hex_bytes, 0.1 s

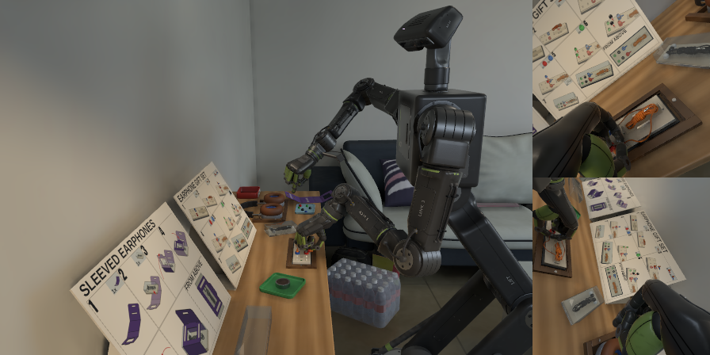R 87 429 1465, -33 94 6, -70 -20 -69, 0, tips 21 44 80, 17 47 124, 6 44 75, -10 41 66, -22 39 60. L 114 558 1201, -6 100 0, 100 6 -5, 0, tips 18 -38 106, 19 -52 107, 7 -44 67, -10 -41 61, -21 -41 55. Base. Camera 567, -1 25 97, 100 3 0

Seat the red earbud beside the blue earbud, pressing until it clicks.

800800800800800800FFF800800800800800800800800800800800800800800800800800800800800800FFF80080D8018007D9802800800800800800800800800800800800800
